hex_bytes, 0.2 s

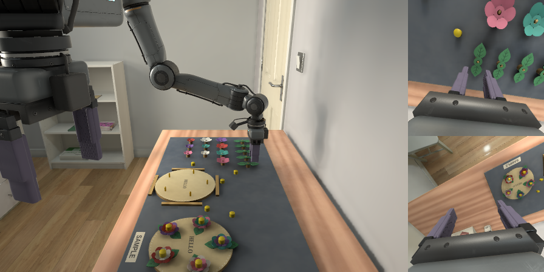R -175 157 297, 0 100 0, 30 0 96, 94. L 190 471 968, 0 100 0, 3 0 100, 36. Base. Camera 530, 0 37 93, 100 1 0

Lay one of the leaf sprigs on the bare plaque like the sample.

80080080080080080000080E80185A8008008009DA800800800
